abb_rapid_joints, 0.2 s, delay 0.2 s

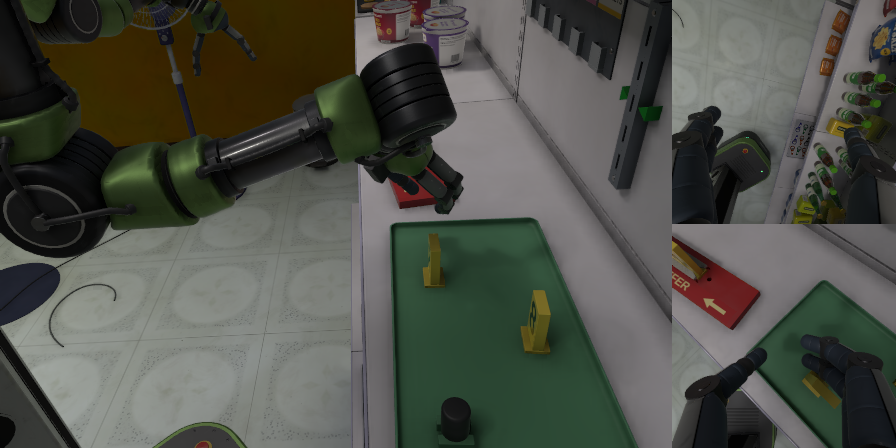R joints 37 -8 113 51 -105 51, 460 -341 1071, 54 2 -84, 6 -100 2, 36, tips 0 -27 146, 12 26 146, -12 26 147. L joints 33 29 67 41 -74 106, 639 496 1054, 14 3 -99, 82 -56 10, 126, tips 0 75 145, 12 -74 147, -12 -74 147. Torso joints 841. Base. Camera 7 -724 1438, 50 65 -57, 75 -66 -10
T_ROB_R: MoveAbsJ [36.9,-7.9,113.1,51.2,-105.1,51.2], vmax, fine, tool0;
T_ROB_R: g_MoveTo 36.0;
T_ROB_R: Set_thumb [0.0,-27.0,145.6];
T_ROB_R: Set_index [11.5,26.0,146.3];
T_ROB_R: Set_middle [-11.5,26.2,146.5];
T_ROB_L: MoveAbsJ [33.4,29.0,66.6,41.2,-73.7,106.2], vmax, fine, tool0;
T_ROB_L: g_MoveTo 126.1;
T_ROB_L: Set_thumb [0.0,75.2,145.4];
T_ROB_L: Set_index [11.5,-74.1,146.5];
T_ROB_L: Set_middle [-11.5,-74.1,146.5];
Set_torso [841.0];
Set_base [0.0,0.0,0.0];

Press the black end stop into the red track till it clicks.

T_ROB_R: MoveAbsJ [50.2,-12.6,118.4,49.3,-104.1,58.8], vmax, fine, tool0;
T_ROB_R: Set_thumb [0.0,-27.1,145.6];
T_ROB_R: Set_index [11.5,26.1,146.2];
T_ROB_R: Set_middle [-11.5,26.3,146.5];
T_ROB_L: MoveAbsJ [33.4,29.0,66.5,41.2,-73.6,106.2], vmax, fine, tool0;
Set_base [-0.1,0.3,0.0];
